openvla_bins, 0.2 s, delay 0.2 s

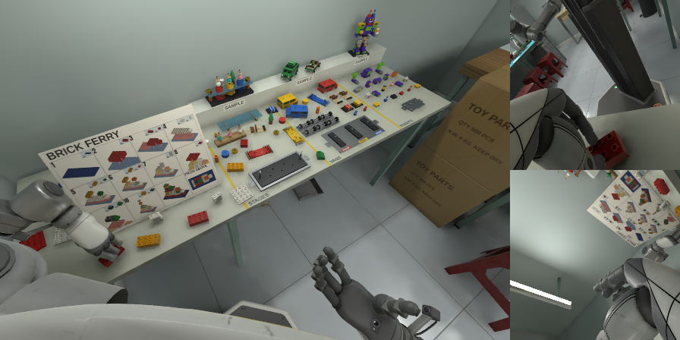R 166 164 338, -25 -72 -65, -75 -28 60, 104, tips 9 -10 133, 25 112 135, 7 113 135, -11 113 131. L -433 246 665, 0 61 79, -88 -38 29, 6, tips 17 -35 122, 19 -66 123, 6 -47 80, -11 -44 71. Base. Camera 702, 0 -61 -80

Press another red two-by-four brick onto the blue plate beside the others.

128 128 128 128 128 128 255 128 128 128 128 128 128 128 128 128 128 128 128 128 125 124 128 128 128 4 128 128 128 128 128 128 128 128 127 128 128 127 128 128 128
